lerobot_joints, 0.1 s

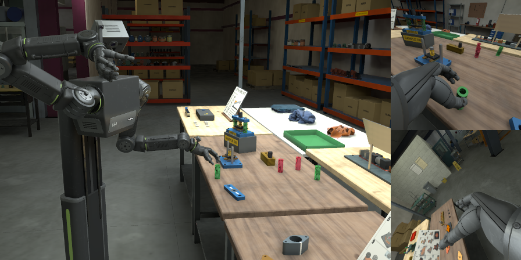R joints 43 131 0 138 -98 68 -9, 380 -366 642, 96 14 -23, 6 -95 -30, 81, tips 13 -10 103, 18 89 104, 3 90 105, -11 90 102, -24 88 86. L joints -28 9 31 116 2 -42 82, 366 469 90, 70 -11 -71, -16 -99 0, 43, tips 13 -12 105, 20 -67 105, 5 -67 105, -9 -34 56, -18 -32 49. Torso joints 874. Base. Camera 1026 -1336 714, -38 89 -23, 92 39 0
{"right_j1.pos": 42.9, "right_j2.pos": 130.8, "right_j3.pos": -0.4, "right_j4.pos": 138.2, "right_j5.pos": -98.5, "right_j6.pos": 68.4, "right_j7.pos": -9.3, "right_grip.pos": 100, "right_thumb_x.pos": 12.5, "right_thumb_y.pos": -10.4, "right_thumb_z.pos": 103.3, "right_index_x.pos": 17.8, "right_index_y.pos": 89.0, "right_index_z.pos": 104.3, "right_middle_x.pos": 3.3, "right_middle_y.pos": 89.6, "right_middle_z.pos": 105.3, "right_ring_x.pos": -10.6, "right_ring_y.pos": 89.9, "right_ring_z.pos": 102.2, "right_little_x.pos": -23.6, "right_little_y.pos": 87.9, "right_little_z.pos": 85.7, "left_j1.pos": -27.8, "left_j2.pos": 9.1, "left_j3.pos": 30.6, "left_j4.pos": 116.3, "left_j5.pos": 2.2, "left_j6.pos": -41.8, "left_j7.pos": 81.8, "left_grip.pos": 53, "left_thumb_x.pos": 12.7, "left_thumb_y.pos": -11.8, "left_thumb_z.pos": 104.6, "left_index_x.pos": 20.3, "left_index_y.pos": -66.9, "left_index_z.pos": 105.5, "left_middle_x.pos": 4.8, "left_middle_y.pos": -67.0, "left_middle_z.pos": 104.9, "left_ring_x.pos": -8.6, "left_ring_y.pos": -33.9, "left_ring_z.pos": 55.5, "left_little_x.pos": -18.0, "left_little_y.pos": -32.2, "left_little_z.pos": 49.5, "t1.pos": 873.7, "forward.pos": 0.0, "left.pos": 0.0, "turn_left.pos": 0.0}

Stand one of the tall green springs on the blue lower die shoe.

{"right_j1.pos": 42.9, "right_j2.pos": 130.8, "right_j3.pos": -0.4, "right_j4.pos": 138.3, "right_j5.pos": -98.5, "right_j6.pos": 68.4, "right_j7.pos": -9.2, "right_grip.pos": 100, "right_thumb_x.pos": 12.5, "right_thumb_y.pos": -10.3, "right_thumb_z.pos": 103.3, "right_index_x.pos": 17.8, "right_index_y.pos": 89.0, "right_index_z.pos": 104.3, "right_middle_x.pos": 3.3, "right_middle_y.pos": 89.6, "right_middle_z.pos": 105.3, "right_ring_x.pos": -10.6, "right_ring_y.pos": 89.9, "right_ring_z.pos": 102.2, "right_little_x.pos": -23.6, "right_little_y.pos": 87.8, "right_little_z.pos": 85.8, "left_j1.pos": -27.3, "left_j2.pos": 10.1, "left_j3.pos": 28.8, "left_j4.pos": 113.5, "left_j5.pos": 0.1, "left_j6.pos": -39.9, "left_j7.pos": 84.4, "left_grip.pos": 53, "left_thumb_x.pos": 13.0, "left_thumb_y.pos": -11.9, "left_thumb_z.pos": 104.5, "left_index_x.pos": 20.4, "left_index_y.pos": -67.2, "left_index_z.pos": 105.3, "left_middle_x.pos": 4.7, "left_middle_y.pos": -67.1, "left_middle_z.pos": 104.9, "left_ring_x.pos": -8.7, "left_ring_y.pos": -33.9, "left_ring_z.pos": 55.2, "left_little_x.pos": -17.7, "left_little_y.pos": -32.3, "left_little_z.pos": 49.5, "t1.pos": 874.1, "forward.pos": 0.0, "left.pos": 0.0, "turn_left.pos": 0.0}
